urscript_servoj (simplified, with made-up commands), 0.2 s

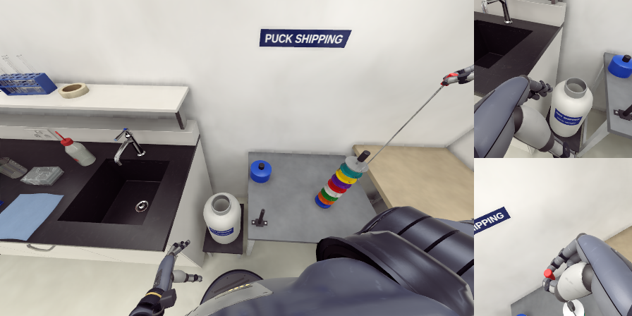R joints -24 62 97 110 74 -101 64, 292 -616 1149, 72 32 -61, 40 -92 0, 3, tips 15 33 124, 16 57 126, 6 45 62, -10 43 56, -22 42 51. L joints -44 25 -21 134 -1 -33 59, 262 80 672, 11 -63 -77, -98 -18 0, 96, tips 15 12 123, 21 -106 124, 4 -106 125, -13 -107 122, -28 -104 102. Torso joints 890. Base. Head -21 49. Camera 123 -28 1298, 61 -24 -75, -36 -93 0
right: servoj([-0.4157, 1.0832, 1.6934, 1.9273, 1.2917, -1.7606, 1.1160])
right: rq_move(248)
right: set_thumb([0.015, 0.033, 0.124])
right: set_index([0.016, 0.057, 0.126])
right: set_middle([0.006, 0.045, 0.062])
right: set_ring([-0.010, 0.043, 0.056])
right: set_little([-0.022, 0.042, 0.051])
left: servoj([-0.7630, 0.4438, -0.3728, 2.3405, -0.0242, -0.5726, 1.0237])
left: rq_move(0)
left: set_thumb([0.015, 0.012, 0.123])
left: set_index([0.021, -0.106, 0.124])
left: set_middle([0.004, -0.106, 0.125])
left: set_ring([-0.013, -0.107, 0.122])
left: set_little([-0.028, -0.104, 0.102])
set_torso([0.890])
set_base([0.000, 0.000, 0.0000])
set_head([-0.3677, 0.8533])

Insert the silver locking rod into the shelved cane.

right: servoj([-0.4137, 1.0654, 1.6847, 1.9362, 1.2894, -1.7516, 1.1092])
right: rq_move(255)
right: set_thumb([0.015, 0.045, 0.121])
right: set_index([0.018, 0.046, 0.122])
set_base([0.000, 0.000, 0.0001])
